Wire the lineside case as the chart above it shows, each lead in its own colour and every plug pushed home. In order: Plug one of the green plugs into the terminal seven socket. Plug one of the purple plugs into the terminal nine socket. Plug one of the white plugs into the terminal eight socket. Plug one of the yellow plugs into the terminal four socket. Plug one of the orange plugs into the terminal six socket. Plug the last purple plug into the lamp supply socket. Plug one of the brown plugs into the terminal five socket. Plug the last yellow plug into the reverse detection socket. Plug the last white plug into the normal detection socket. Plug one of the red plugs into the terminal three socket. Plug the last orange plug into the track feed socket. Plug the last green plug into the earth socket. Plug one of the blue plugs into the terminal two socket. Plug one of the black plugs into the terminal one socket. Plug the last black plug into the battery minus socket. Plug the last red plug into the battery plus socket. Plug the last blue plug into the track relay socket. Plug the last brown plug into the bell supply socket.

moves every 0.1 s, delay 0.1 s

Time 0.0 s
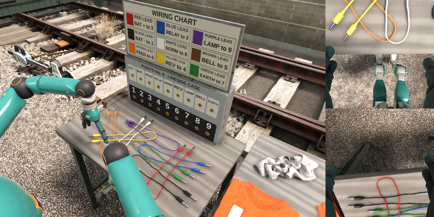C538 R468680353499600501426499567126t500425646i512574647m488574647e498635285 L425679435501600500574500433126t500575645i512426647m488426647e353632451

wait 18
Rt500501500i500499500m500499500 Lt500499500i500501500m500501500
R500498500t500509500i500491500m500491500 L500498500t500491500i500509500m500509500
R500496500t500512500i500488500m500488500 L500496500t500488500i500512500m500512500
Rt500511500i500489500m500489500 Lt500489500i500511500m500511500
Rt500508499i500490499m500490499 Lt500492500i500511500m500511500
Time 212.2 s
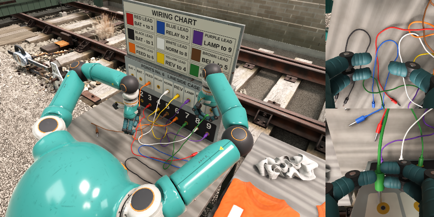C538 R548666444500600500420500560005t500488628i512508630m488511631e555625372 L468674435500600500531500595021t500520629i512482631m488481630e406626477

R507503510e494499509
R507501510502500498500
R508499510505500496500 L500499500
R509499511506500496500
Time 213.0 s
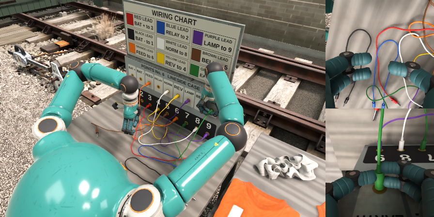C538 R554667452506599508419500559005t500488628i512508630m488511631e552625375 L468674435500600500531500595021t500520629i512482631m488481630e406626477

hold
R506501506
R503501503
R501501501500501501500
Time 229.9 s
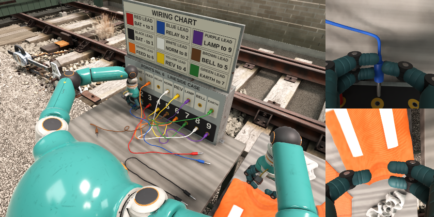C538 R583669357500600500433500575022t500480629i512518631m488519630e558623288 L459703511499600500421499562004t500511629i512491630m488488631e391640479

L504498507498502502500
L509498512497504503500
L510501512499503501500
L507503510503501498500e505499500
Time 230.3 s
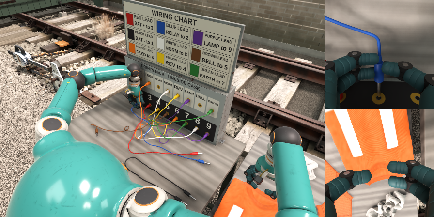C538 R583669357500600500434500575022t500480629i512518631m488519630e558623288 L461702514497600498424499565004t500511629i512491630m488488631e396640480

L507501509505500496500e500497500
L508498509505500495500
L509498511506500495500
L512498516507500495500
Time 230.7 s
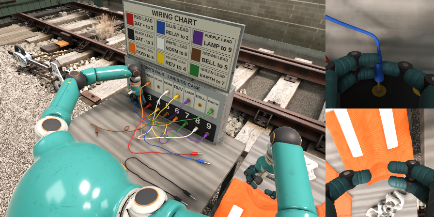C538 R582669357500600500433500575022t500480629i512518631m488519630e558623288 L464703518502600504424499565004t500511629i512491630m488488632e397640480

L513499517505500496500
L513500517
L510501512
hold
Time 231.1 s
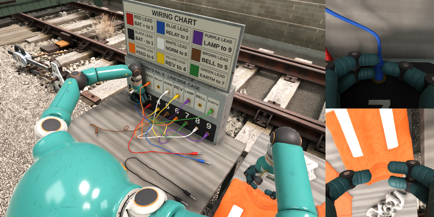C538 R582669357500600500433500575022t500480629i512518631m488519630e558623288 L467702522505600508424499565004t500511629i512491629m488488632e399640480

L504501505
L502501502
L500501500500500500500
L499501498499500501500
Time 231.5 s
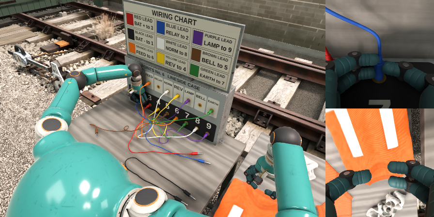C538 R583669357500600500434500575022t500480629i512518631m488519630e558623288 L467702521506599509424499565004t500511629i512491629m488488632e398640480

hold
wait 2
Lt500479483i500519489m500521486
Lt500489492i500508495m500511492
L499500498t500503499i500495500m500498497
